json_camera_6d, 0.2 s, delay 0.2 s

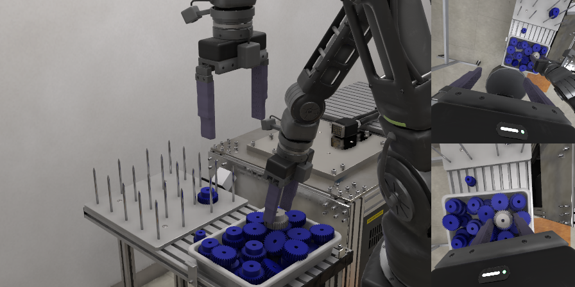R 133 143 1255, -15 85 51, 62 -32 72, 54. L 31 -38 987, 3 92 38, 72 -29 64, 110. Camera 714, -2 -92 -39
{"right": {"position": [0.133, 0.143, 1.255], "rotation": [-0.770, -0.417, 0.482, 0.621, -0.319, 0.716], "gripper": 0.054}, "left": {"position": [0.031, -0.038, 0.987], "rotation": [-0.698, -0.258, 0.668, 0.715, -0.286, 0.637], "gripper": 0.110}}

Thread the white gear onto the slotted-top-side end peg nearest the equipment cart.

{"right": {"position": [0.133, 0.144, 1.256], "rotation": [-0.770, -0.418, 0.482, 0.621, -0.319, 0.716], "gripper": 0.026}, "left": {"position": [0.031, -0.038, 0.987], "rotation": [-0.698, -0.259, 0.667, 0.715, -0.286, 0.638], "gripper": 0.110}}
